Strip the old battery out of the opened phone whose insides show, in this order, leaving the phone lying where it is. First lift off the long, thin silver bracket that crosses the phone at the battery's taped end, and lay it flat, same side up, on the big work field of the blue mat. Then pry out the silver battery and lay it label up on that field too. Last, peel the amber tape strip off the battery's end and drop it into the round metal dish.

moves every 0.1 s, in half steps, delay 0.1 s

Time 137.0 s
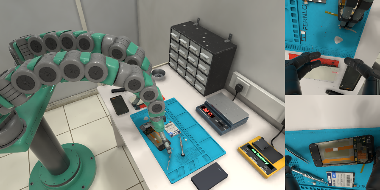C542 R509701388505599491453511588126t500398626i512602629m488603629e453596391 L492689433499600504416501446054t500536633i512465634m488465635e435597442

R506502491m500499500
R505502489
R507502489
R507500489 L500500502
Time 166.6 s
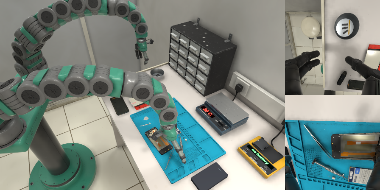C542 R520699373507599489446513583126t500398626i512602629m488602629e459602379 L486670518500600505545505411061t500540639i512461640m488461640e429576507

L474488496
L490494500
hold
hold
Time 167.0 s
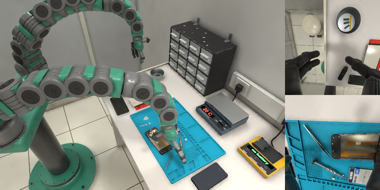C542 R521699373507599489446514583126t500398626i512602629m488602629e459602380 L483669518499600505545505411061t500540639i512461640m488461640e426574509

R500504500
R500508500
R500508502
R499504504
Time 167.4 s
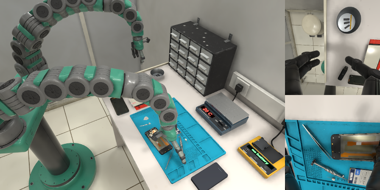C542 R521700373507599489446513583126t500398626i512602628m488602629e459602380 L483669518499600504545505411061t500540639i512461640m488461640e426574509

R501504506
R500504508
R502502509498502500500
R502502511498504498500
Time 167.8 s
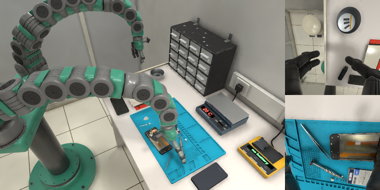C542 R520700374507599489446513583126t500398626i512603628m488602629e459603380 L483669518499600504545505411061t500540639i512461640m488461640e426574508

R504502511498506498500m500501499
R503502513498506498500
R503502515497508497500m500501499
R505502515497508497500
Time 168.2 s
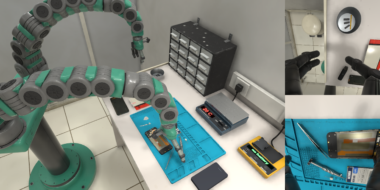C542 R521700376506599490449512585126t500398626i512603628m488602629e459603381 L483669518499600504545505411061t500540639i512461640m488461640e426574509

R505502515497508497500i500499501
R505502515498508498500
R503502513498508500500m500502499
R502502509m500501499
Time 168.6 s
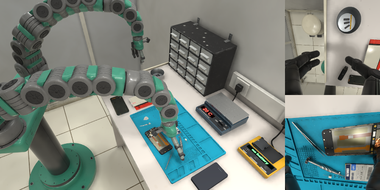C542 R521700379506599489453513587126t500398626i512603628m488602629e460604383 L483669518499600504545505411061t500540639i512461640m488461640e426574509

R501502506i500498501
R500502502498502498500m500499501
Ri500498501
hold
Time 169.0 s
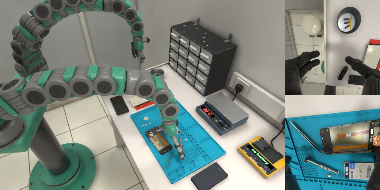C542 R521700380506599489455513588126t500398626i512602629m488603628e460604384 L483669518499600504545505411061t500540639i512461640m488461640e426574509

R500502500
R500498500
R500490500
R502484500i500501499
R500480502
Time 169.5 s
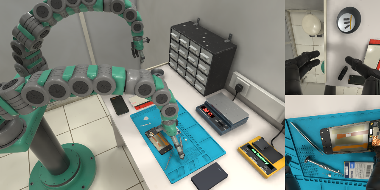C542 R521699380506599488455513588126t500398626i512599630m488603629e460603384 L483669518499600504545505411061t500540639i512461640m488461640e426574509

R486484507505500503500i500503498
R470492514511500507500
R458498521516500510500
R451502526520500511500
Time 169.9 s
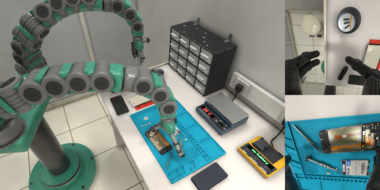C542 R518696381505600492455509589126t500398626i512602629m488603629e458600384 L483669518499600504545505411061t500540639i512461640m488461640e426574509

R449504525522500513500
R453500524520500511500
R460500522518500510500
R467502517514500509500
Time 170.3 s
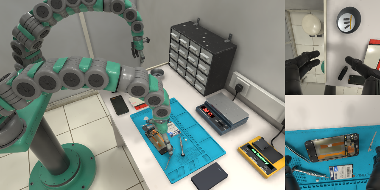C542 R508697387498600505455494589126t500398625i512603628m488603629e456595381 L483669518499600504545505411061t500540639i512461640m488461640e426574509

R481512510509500506500
R492522506
R499524504
R499518504
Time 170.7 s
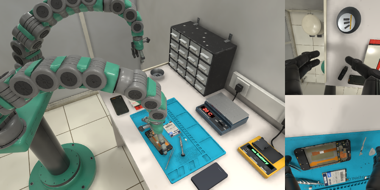C542 R504700390494599512455486588126t500398625i512603628m488603629e456596380 L483669518499600504545505411061t500540639i512461640m488461640e426574509

R497510503
R495504505
R494502509502502500500
R491502512502504500500
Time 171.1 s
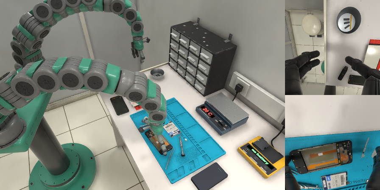C542 R503701391494599512455487588126t500398625i512603628m488603629e455596381 L483669518499600504545505411061t500540639i512461640m488461640e426574509

R491502514502504502500
R491502514502506502500
R491504512
R491504512500504500500
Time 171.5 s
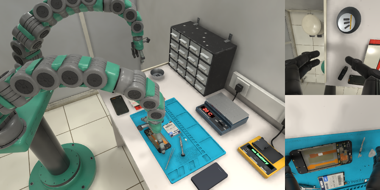C542 R502701393494599512458486590126t500398625i512603628m488603629e454595383 L483669518499600504545505411061t500540639i512461640m488461640e426574509

hold
R499500504502502500500
R502500500t500501501
hold
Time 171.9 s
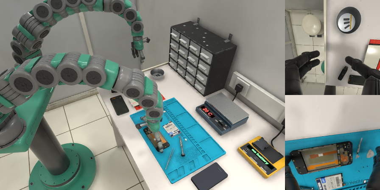C542 R501701394495599512459487590126t500398625i512603628m488603629e454594384 L483669518499600504545505411061t500540639i512461640m488461640e426574509

hold
R502498498
R503492497
R502484498
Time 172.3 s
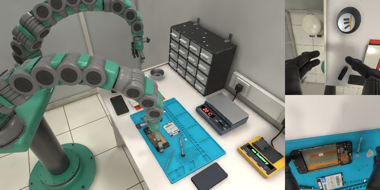C542 R501701394494599512459486590126t500398626i512603628m488603629e454594384 L483669518499600504545505411061t500540639i512461640m488461640e426574509

R502478502502502500500
R496484520500512500500
R490492537500526500500
R487498548500534500500t500500499
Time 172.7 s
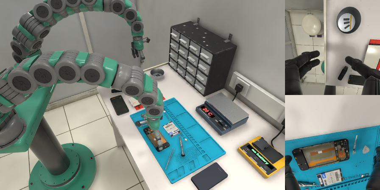C542 R500698398496599513467486594126t500398626i512603628m488603629e452591386 L483669518499600504545505411061t500540639i512461640m488461640e426574509

R487498548500536500500
R484500552500534502500
R484500552500534502500
R487498546500532500500
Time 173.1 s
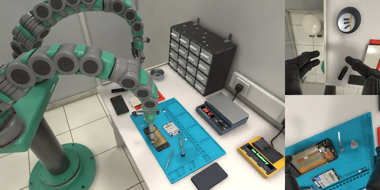C542 R497698408498599514492486599126t500400626i512603628m488603629e449589394 L483669518499600504545505411061t500540639i512461640m488461640e426574508

R491500541500530498500
R494510525500518500500
R495520511
R500520502
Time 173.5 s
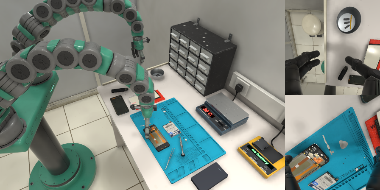C542 R496699414501599514505486599126t500400626i512603628m488603629e448589399 L483669518499600504545505411061t500540639i512461640m488461640e426574508

R502516500
R504510501
R506504501
R509500504500502500500t500498499
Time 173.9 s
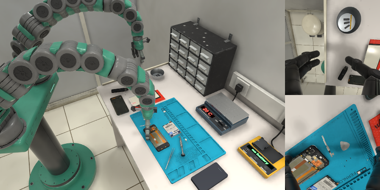C542 R497701414500599513505487599126t500399626i512603628m488603629e449591399 L483669518499600504545505411061t500540639i512461640m488461640e426574509

R513500507
R516502510502502498500t500498499
R520500511502502498500
R518500510500502500500
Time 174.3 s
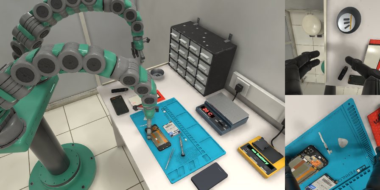C542 R499701416501599514507486599126t500397625i512603628m488603629e450592399 L483669518499600504545505411061t500540639i512461640m488461640e426574509

R516500510500502500500
hold
R506500501
hold
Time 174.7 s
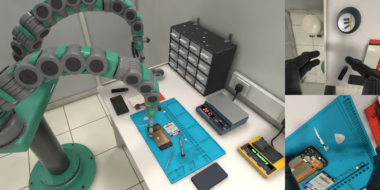C542 R502701417501599513509487599126t500397625i512603628m488603629e452594399 L483669518499600504545505411061t500540639i512461640m488461640e426574509

Rt500501500
hold
R500500500
R498496500
R496488499
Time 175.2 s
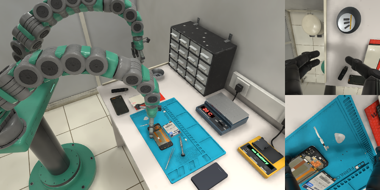C542 R502701417501599514509486599126t500399626i512603628m488603629e451594399 L483669518499600504545505411061t500540639i512461640m488461640e426574509

R494476499t500499500
R495462497
R489446493
R478438487
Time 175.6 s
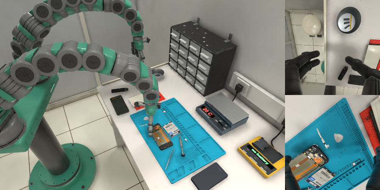C542 R501694416502599514508486599126t500398626i512603628m488603629e449588399 L483669518499600504545505411061t500540639i512461640m488461640e426574509

R456440476
R436444465
R422448456
R415456452
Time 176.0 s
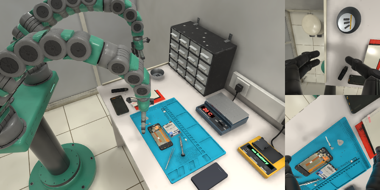C542 R491684411502599514508486599126t500398626i512603628m488603629e442577398 L483669518498600504545505411061t500540639i512461640m488461640e426574509

R414462454
R423464458
R437470463
R444474467
